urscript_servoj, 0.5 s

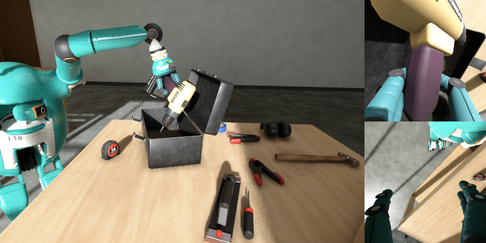R joints 167 78 -97 98 142 -116 -29, 305 -219 1318, 0 0 -100, 0 100 0, 126, tips 0 -75 146, 12 74 147, -12 74 147. L joints 137 8 110 76 -116 -80 18, 559 436 1144, 15 29 -95, -26 -91 -32, 0, tips 0 4 143, 12 0 144, -12 0 143. Torso joints 449. Camera 1199 -139 1332, -67 66 -33, 70 72 2
servoj([2.9071, 1.3697, -1.6944, 1.7037, 2.4769, -2.0176, -0.5145]) # right
rq_move(0) # right
set_thumb([0.000, -0.075, 0.146]) # right
set_index([0.012, 0.074, 0.147]) # right
set_middle([-0.012, 0.074, 0.147]) # right
servoj([2.3904, 0.1427, 1.9191, 1.3336, -2.0277, -1.3903, 0.3162]) # left
rq_move(255) # left
set_thumb([0.000, 0.004, 0.143]) # left
set_index([0.012, 0.000, 0.144]) # left
set_middle([-0.012, 0.000, 0.143]) # left
set_torso([0.449])

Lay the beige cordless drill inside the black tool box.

servoj([2.9108, 1.3726, -1.6931, 1.7050, 2.4776, -2.0199, -0.5133]) # right
servoj([2.4217, 0.1749, 1.9151, 1.3779, -2.0867, -1.4075, 0.1598]) # left
set_thumb([0.000, -0.017, 0.130]) # left
set_index([0.012, 0.014, 0.136]) # left
set_middle([-0.012, 0.011, 0.137]) # left
